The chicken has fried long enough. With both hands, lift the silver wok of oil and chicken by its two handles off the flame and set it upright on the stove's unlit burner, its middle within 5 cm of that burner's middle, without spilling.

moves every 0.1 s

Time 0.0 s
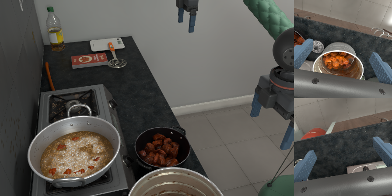C536 R541613533500600500527500404110e629591618 L575617372500600500527500404110e685582312

R502498499500500500494 L502499499500500500494
R500499498 L500499499
R498499496499500501492e490504495 L497499498500500501488
R492501489498501503500e482511494 L489501496501500503500
R484503480497502504494e476512490 L479503495502499506495
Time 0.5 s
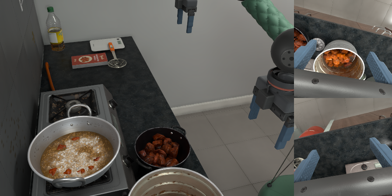C536 R538613530497600498526498403093e626593618 L571617371497600501527501404093e684582313

R475505470495503506500 L468505492503499508500
R469506462493504508494 L459506490503499510494e479511503
R466506458492505509500 L455506489504499512500e478511504
R464506456492505510494 L454505490504499513494e477512504
R464506458492504510500 L454505489504499512500e476514503
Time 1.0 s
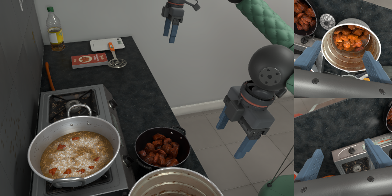C536 R522617511484598487520490402081e616593607 L550621367480598507528512405081e676587313

R464507457492504510494 L453505489503499512494e474515504
R464507458492505510500 L453505490503499513500e474516504
R464507458492505510495 L453506491504499513494e474517505
R463506457491504510500 L452506490504499513500e473518506
R463506457491504510494 L453505490504499513495e472519507
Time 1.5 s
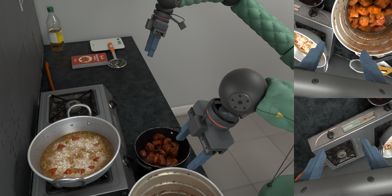C536 R499623486465590474514477404064e605592594 L520625361457589513525526407064e665594315

R463506458492505510500 L453505490504498513500e471520507
R464506458492505510494 L453505490504498513494e471521508
R463507458492505510500 L452505491504499513500e468523510
R462508459492505510494 L452506491503499513494e467525512
R462507460492504510500 L453506492503499513500e467525513
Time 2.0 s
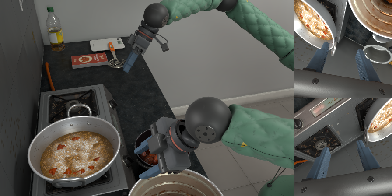C536 R478628463448578466510466407052e594593577 L493629356438577518520537409052e652603318

R463507461492504510494 L454505492504499513494e467527514
R463507461491505511500 L454505493504499513500e463529517
R464508462492505510500 L455507493504498512500e463532519
R466508465493504509500 L457506495503498512500e464532521
R469507469493504509500 L463507496503499511500e466530521
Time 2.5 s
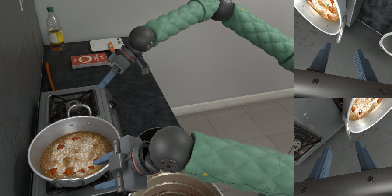C536 R457633442433563461509454411046e585597558 L468634352423560521513547413046e638615325

R476506478494503507500 L472505500503499509500
R484504486496502505500 L481503501502499506500
R490501492497502504500 L489501503501500504500
R496500496 L495499502
R500500499 L499499501
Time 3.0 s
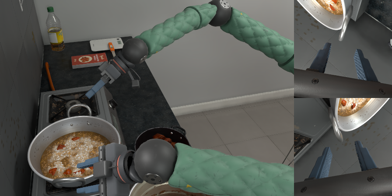C536 R450636436428556459510450414046e581600549 L460636352419554522510550414046e632622329

L501499501500499501500
hold
hold
hold
R501498501
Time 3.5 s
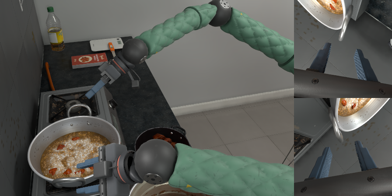C536 R450636436428556459510450414046e581600549 L460636352418553521510550414046e632622329

R502497501 L502497502
R503497501 L503496502
R503497501
hold
hold
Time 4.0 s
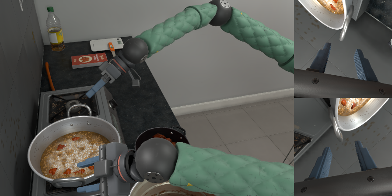C536 R450636436428556459510450414046e581600549 L460636352418553521510550414046e632621329

hold
R500501500500500502500 L500500503499500501500
R497504499500501503500 L498503505499499503500
R491511496499503505500 L491509508499497506500
R485516494499505508500e485522479 L484514510499495508500
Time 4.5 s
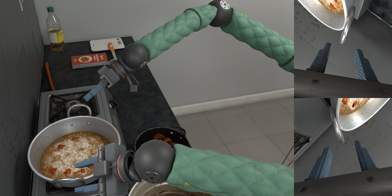C536 R447639435423551461510450414046e581600547 L457639354414548518510550414046e631622329

R479517491499505509500e483527475 L478516511499494509500
R477515492499504508500 L476513509499495508500
R482509493499502505500 L480509505500497505500
R488505494 L487505504
R494501496 L493501502
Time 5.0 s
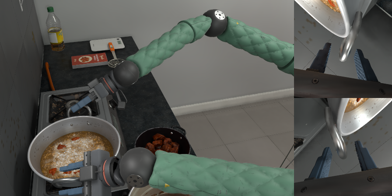C536 R437646431417544464511450414046e576608538 L445646357410541513510551414046e624626337

R498500499 L498498502
L501498501
hold
R502499500
R502499500500500500460 L502498501499500500460
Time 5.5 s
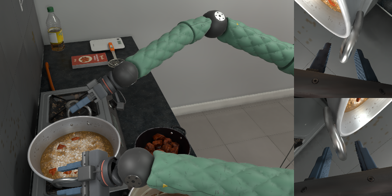C536 R436647431417544464511450414046e575609537 L445646357409540513510550414046e622628339

R502498500500500500460 L503498501499500500460
R502498500500500501460 L503497501500500500460
R502498500500500501469 L503497501500500500464
hold
R502499501500500500500 L502498501
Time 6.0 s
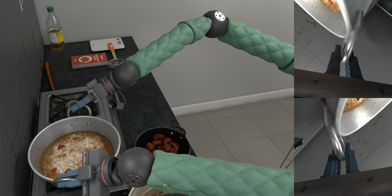C536 R436646430417544465510450414010e575609537 L445646357410541513510550414010e623628339

hold
hold
hold
R502497501 L502495501
R502493501 L502492501
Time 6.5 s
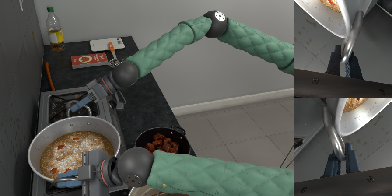C536 R436647431417544465510450414010e575609537 L445646357410541513510550414010e622628339

R502487500 L502486501
R503480500 L503479501e488504516
R505478501 L505478501
R506483502 L506482502500499501500
L504488502
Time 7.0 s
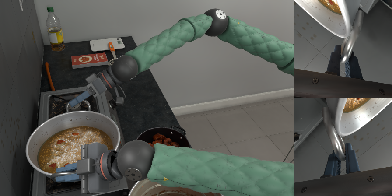C536 R436641431417544465510450414010e576607537 L445640358410541513510550414010e623624340

R502496500 L502494501
hold
hold
R503494502 L503494502
R504492504 L504491504
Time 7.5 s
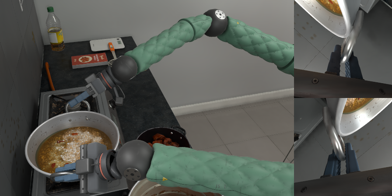C536 R435641431417544465510450414010e576607537 L445640358410541513510550414010e623624340

R502490508500499501500 L503489508
R499488513 L501487513500498500500
R496487521 L499486522
R494488528499498501500 L497486529500498500500
R491490536499498501500 L496489537500497500500e479503535
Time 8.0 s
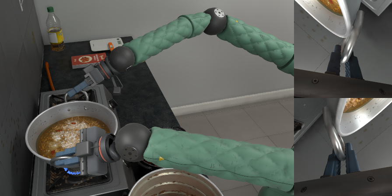C536 R433637439418544464511450414010e577607543 L443636366409541512511550414010e621621345

R489492542500498501500 L495492544500497500500e478501540
R489493547500497501500 L495494549500497500500e477502544
R489494549499497501500 L495494550500497500500e477505546
R487495551499497501500 L494496552500496499500e476509551
R487495550500497502500 L494496551e476512552
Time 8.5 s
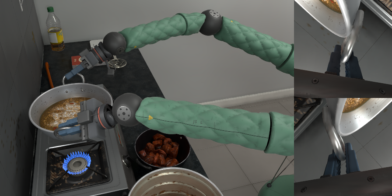C536 R424636468420544460515450415010e577615558 L438635395409541507516550415010e615613363

R487495548500497502500 L495496550501496500500e476514552
R488495547500497502500 L495495550501496500500e477518554
R488495548499497501500 L495495551500496500500e476523557
R488496549499497501500 L496496551e477526558
R489496545500497501500 L496498547500497500500e478531558
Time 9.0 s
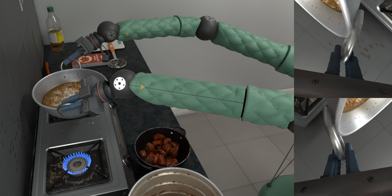C536 R416636492422544456519450416010e576625569 L433635420409541503520550415010e609612386

R490497542500497501500 L497499544501497500500e479535558
R492501534 L499502537501497500500e481537552
R495504526499498502500 L500504529e484538546
R498507518 L502508520500498500500e485540538
R501508512500499501500 L504511514e486541530
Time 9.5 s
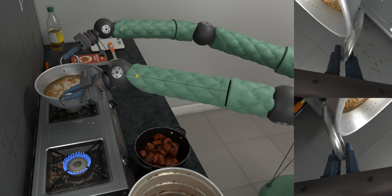C536 R409641512423544453522450416010e575633572 L429640441408540500522550416010e604619404

R503508505 L506511507e488538523
R504506501 L507508502e490532521
R505505499 L508506500e490530521
R505503499 L507503500e490531522
R504501499 L507502500e490530521
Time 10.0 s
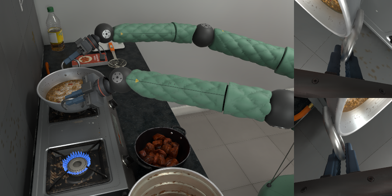C536 R409646513423544453522450416010e575637574 L429646442409540500522550416010e603622404

R504499499 L506501500e490528522
R503500499 L505501500
R502501499 L505501501
R502501499
hold
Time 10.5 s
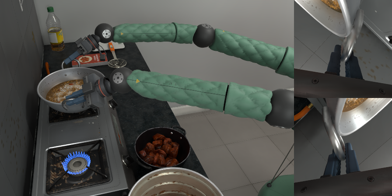C536 R410646513423544453522450416010e574638573 L429646442409540500522550416010e603623405

hold
R503497498 L505497497
hold
hold
hold
